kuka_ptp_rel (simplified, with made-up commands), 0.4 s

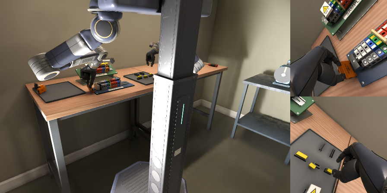R joints 88 44 -72 108 47 -76 0, 456 -369 928, 4 1 -100, 100 4 4, 11, tips 15 28 124, 15 65 125, 6 43 74, -10 40 66, -21 39 60. L joints 51 58 -106 119 16 -91 66, 418 163 875, -1 21 -98, -100 -1 1, 12, tips 14 -26 125, 15 -63 125, 7 -44 66, -10 -42 59, -21 -40 54. Torso joints 592. Base. Camera -579 570 1235, 70 -61 -39, -65 -76 3

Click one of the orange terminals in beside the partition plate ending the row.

R: PTP_REL {A1 0.10, A2 -0.01, A3 -0.01, A4 0.13, A5 0.02, A6 -0.05, A7 0.00}
L: PTP_REL {A1 -6.54, A2 0.94, A3 0.76, A4 -1.90, A5 -1.03, A6 -7.68, A7 -0.60}
L: GRIP(0.1)
